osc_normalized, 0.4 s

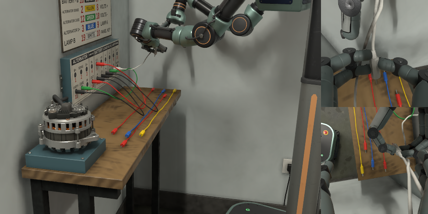R 567 -73 254, 7 43 -90, 96 22 18, 126, tips 0 -75 145, 12 73 146, -12 73 146. L 618 -46 210, 15 -85 -50, -99 -9 -14, 5, tips 0 12 128, 12 -10 131, -12 -10 130. Base. Camera -291 1537 501, 47 -83 -30, -87 -49 1

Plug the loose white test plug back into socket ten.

[0.003, -0.007, -0.002, 0.000, 0.000, 0.000, -1.00, 0.000, 0.000, 0.000, 0.000, 0.000, 0.000, 0.000, 0.006, -0.001, 0.003, -0.007, -0.002, 0.000, 0.000, 0.000, 1.00, 0.000, 0.000, 0.000, 0.000, 0.000, 0.000, 0.000, 0.000, 0.000, 0.001, -0.002, 0.000]
